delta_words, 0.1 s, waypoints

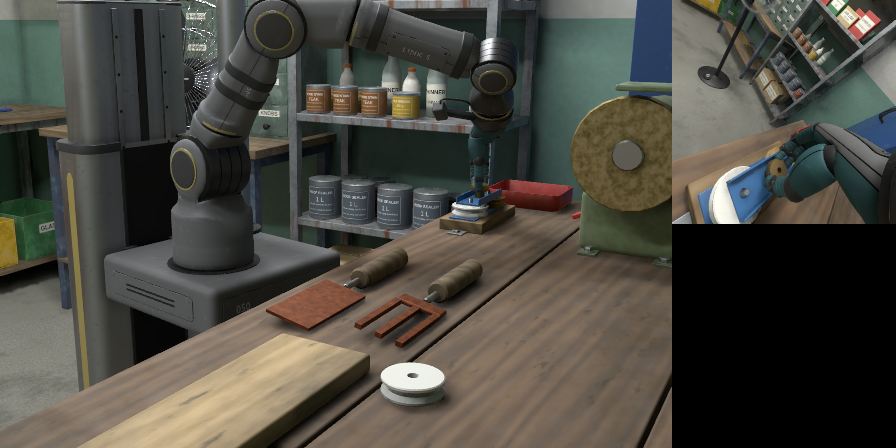R 230 247 1246, 1 100 -1, 15 1 99, 21, tips 13 23 104, 18 56 105, 3 57 105. Base. Camera 312, 0 25 97, 100 0 0

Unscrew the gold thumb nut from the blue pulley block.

R right 1 near 1 ccw 39 close 15t500514496i499492498m500495498 B500501500
